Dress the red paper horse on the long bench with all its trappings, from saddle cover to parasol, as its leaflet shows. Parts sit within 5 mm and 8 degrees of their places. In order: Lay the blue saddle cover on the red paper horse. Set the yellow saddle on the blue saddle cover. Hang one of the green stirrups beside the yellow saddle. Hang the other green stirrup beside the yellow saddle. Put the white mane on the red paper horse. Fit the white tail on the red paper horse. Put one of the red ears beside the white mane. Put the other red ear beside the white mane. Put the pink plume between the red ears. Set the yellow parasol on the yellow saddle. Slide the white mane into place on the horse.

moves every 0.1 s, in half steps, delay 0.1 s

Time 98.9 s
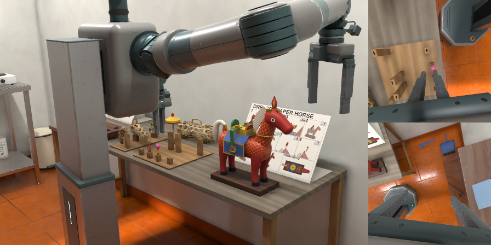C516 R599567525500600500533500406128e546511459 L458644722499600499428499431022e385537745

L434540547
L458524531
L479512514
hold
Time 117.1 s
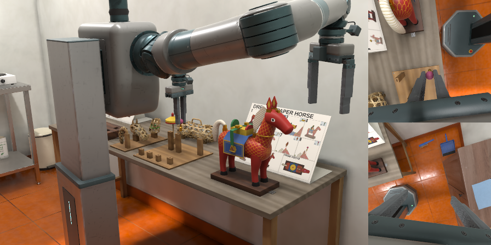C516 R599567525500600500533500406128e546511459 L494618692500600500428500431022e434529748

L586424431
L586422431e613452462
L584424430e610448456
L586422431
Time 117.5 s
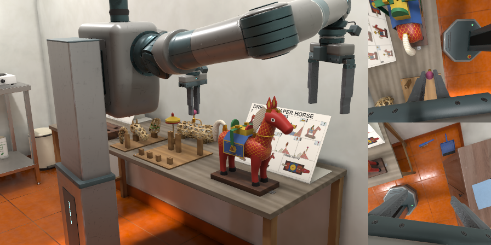C516 R599567525500600500533500406128e546510459 L509605680500600500428500431022e454521742

L586424431
L587426429
L587428429
L589430429
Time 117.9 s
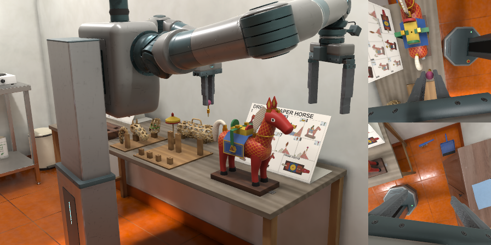C516 R599567525500600500533500406128e546510459 L525593668500600500428500431022e471513733

L589430429
L591432428e586460421
L589432427e581458417
L591432428
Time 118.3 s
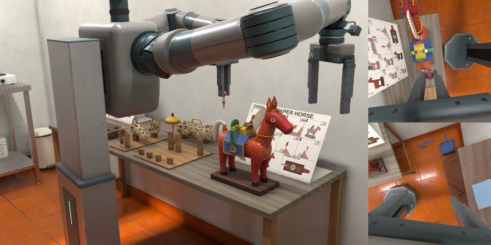C516 R599567525500600500533500406128e546510459 L539583657500600500428500431022e482508724

L589432427
L589432427
L591434428
L591436428
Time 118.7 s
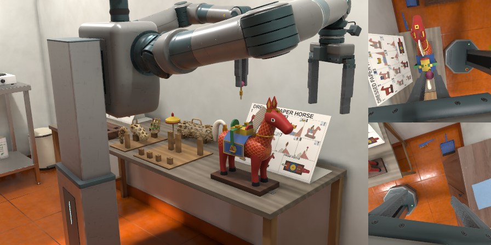C516 R599567525500600500533500406128e546510459 L557570643499600500428499431022e498501705

L594442424
L594452422
L596478422
L593504426500500498500
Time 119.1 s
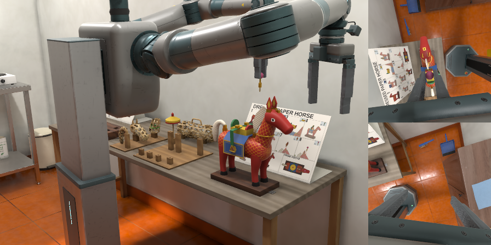C516 R599567525500600500533500406128e546510459 L572562632499600499428499431022e506498690

L572546442
L547576464
L523582484
L507566495
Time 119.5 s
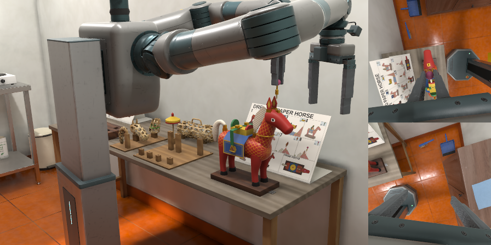C516 R600568524500600500533500406128e546510459 L585572622499600500428499431022e515506673

L500538500
hold
hold
hold
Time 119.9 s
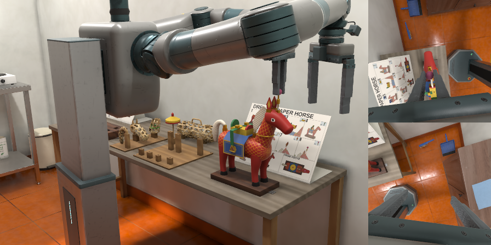C516 R599567525500600500533500406128e546510459 L585577622500600500428500431022e516508673

hold
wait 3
L494496501
hold
hold
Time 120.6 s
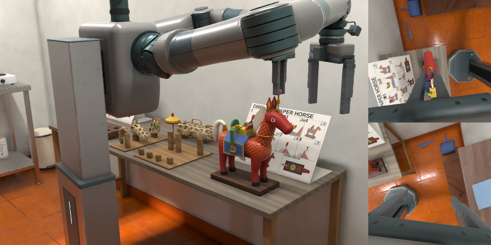C516 R599567525500600500533500406128e546510459 L585577622500600500428500431022e516508673

hold
L496498501
hold
L494500501498498498500
L494504501
L496508501
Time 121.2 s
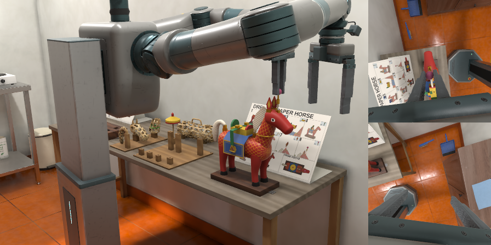C516 R599567525500600500533500406128e546510459 L585577622501600499428500430022e516508674

L496510501
L496510501
L496510499
L496512499
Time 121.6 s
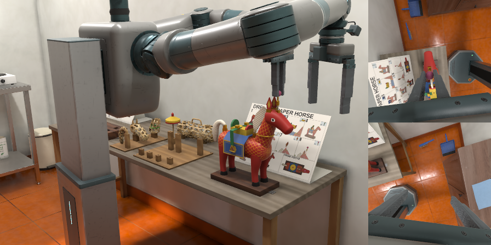C516 R599567525500600500533500406128e546510459 L585578623501600499429500430022e516509675

L496516499
L498518502
L498498502
hold
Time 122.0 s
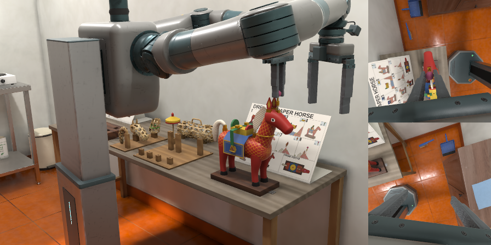C516 R599567525500600500533500406128e546510459 L585580622501600499429500430023e516510675

hold
hold
hold
hold
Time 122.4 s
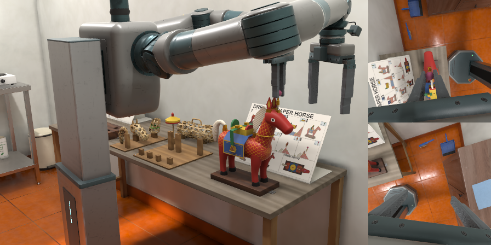C516 R599568525500600500533500406128e546510459 L585579623501600499429500430022e516510675

hold
L498496502
L496492499
L496492499500502498500
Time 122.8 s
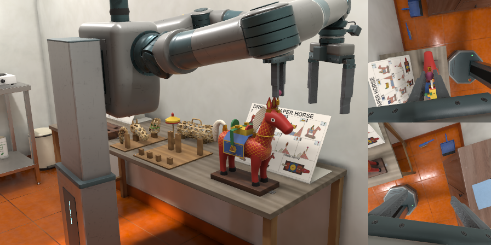C516 R599567525500600500533500406128e546510459 L585579623501600499429500430022e516509675

L496494497
L496500499498502498500
L496506499
L498510500
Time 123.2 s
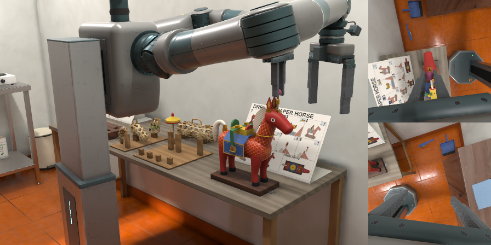C516 R599567525500600500533500406128e546510459 L585579622502600499428500431022e515509675

L498512502
L496512501
L496512501
L496512499
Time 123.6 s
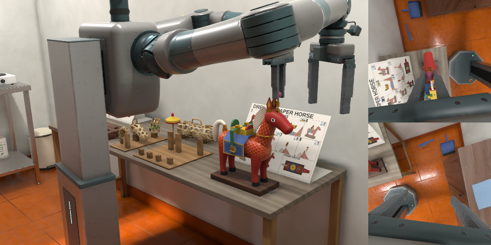C516 R599567525500600500533500406128e546510459 L585581622502600498428500431022e516511676

L496512499
L496512499
L496512501
hold
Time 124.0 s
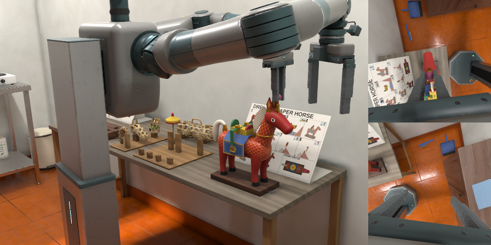C516 R599567525500600500533500406128e546510459 L585583622502600498428500431022e516512676

hold
hold
L496498499500500500514
hold
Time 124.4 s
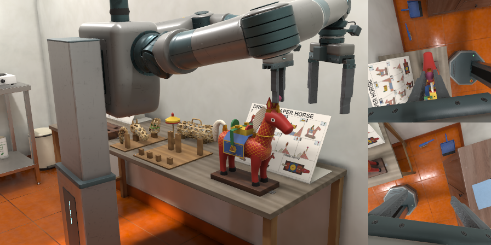C516 R599567525500600500533500406128e546510459 L585584622502600498428500431022e516512676

hold
hold
hold
L498484502
L495466503
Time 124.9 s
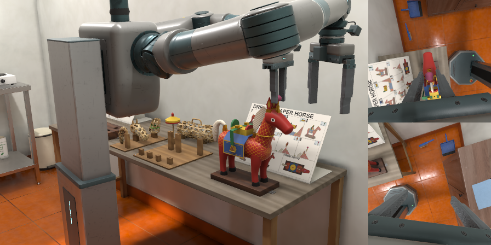C516 R599567525500600500533500406128e546510459 L585584622502600498428500431036e516512676

L487440516
L473424534
L453438564
L436472592
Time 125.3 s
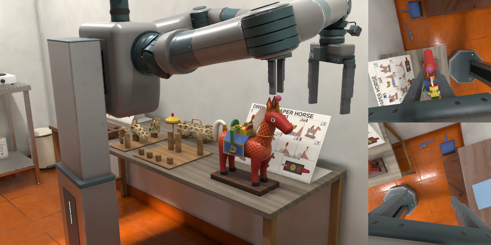C516 R599568525500600500533500406128e546510459 L583574625502600499428501431036e514508678

L426506610
L423526618
L421534615502500502500
L419538615
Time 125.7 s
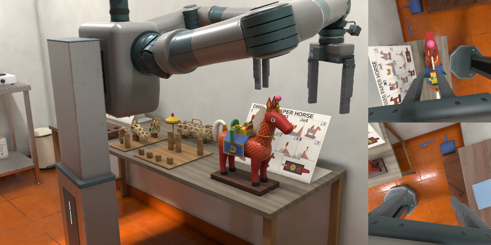C516 R599567525500600500533500406128e546510459 L569576646503600498428501431036e502506702

L420538613
L422538613
L422538613
L421538615e415518584
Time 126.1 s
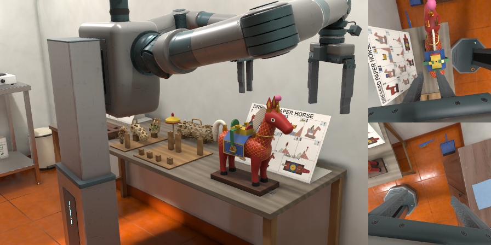C516 R599567525500600500533500406128e546510459 L558582663502600499428501431036e492509715

L421538615
L422536613
L422538613
L422538613
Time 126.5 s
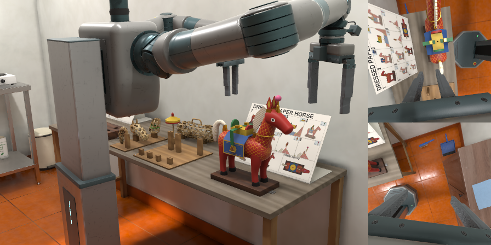C516 R599567525500600500533500406128e546510459 L545589682502600499428501431036e475513730

L422538613
L421538615502500502500
L422538613e404522543
L422538613e401518538
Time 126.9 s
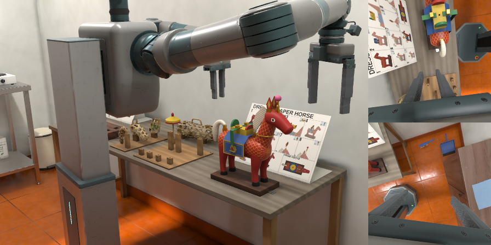C516 R599567525500600500533500406128e546510459 L531595702502600499428501431036e457518741

L422538613
L422538613
L421538615
L423536616
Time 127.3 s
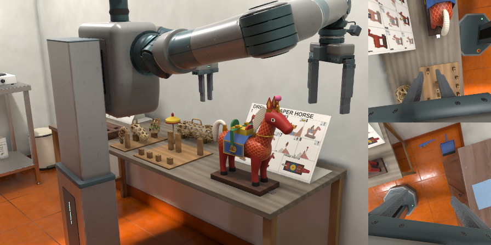C516 R599567525500600500533500406128e546510459 L518602721501600499428500431036e439522747

L422538613
L424538614502498502500e421520510
L422538613e424514506
L422538613e432516504
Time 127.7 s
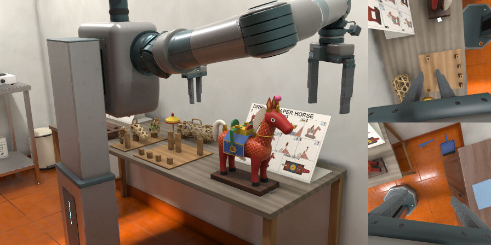C516 R599567525500600500533500406128e546510459 L504610743500600499428500431036e420526750

L422538613e433518502
L424538614502500500497e441518499
L424538614e447514498
L422538613
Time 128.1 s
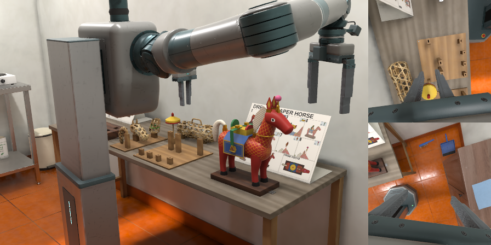C516 R599567525500600500533500406128e546510459 L491617763500600500428500431033e409529750

L424538612
L427536608
L438530590
L453522568
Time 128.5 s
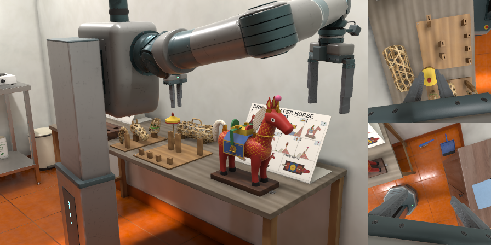C516 R599567525500600500533500406128e546510459 L478623781500600499428499431033e403532749

L472510540
L486504518
hold
hold
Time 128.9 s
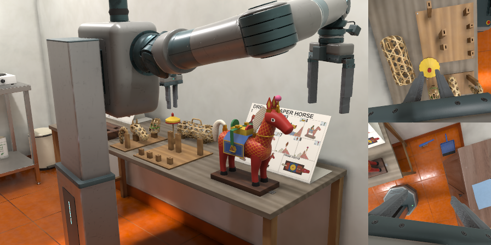C516 R599567525500600500533500406128e546510459 L475625786500600500428500431033e402533749

hold
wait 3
L501498496
hold
hold
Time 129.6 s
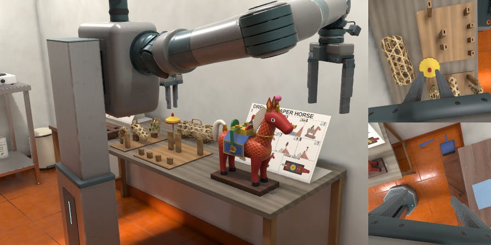C516 R599567525500600500533500406128e546510459 L475625786500600500428500431033e402533749

hold
L498508500
L498520500
L498540502
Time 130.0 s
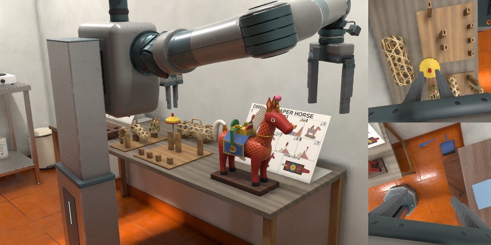C516 R599567525500600500533500406128e546510459 L475626786500600500428500431033e402534749

L498550502
L496550499
L498538500500500498500
L498522498
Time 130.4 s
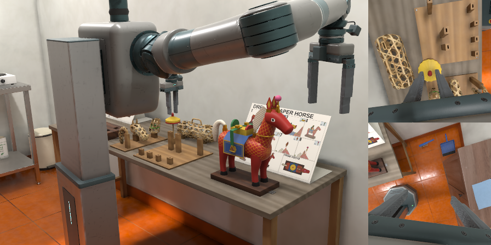C516 R599567525500600500533500406128e546510459 L475634786500600500428500430033e404537749

hold
hold
L498500500500500500476
hold
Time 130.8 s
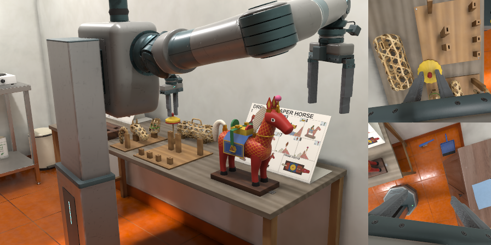C516 R599567525500600500533500406128e546510459 L475636786500600500428500431033e404538749

hold
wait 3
L498482498e500486500
L499462496
L510430481
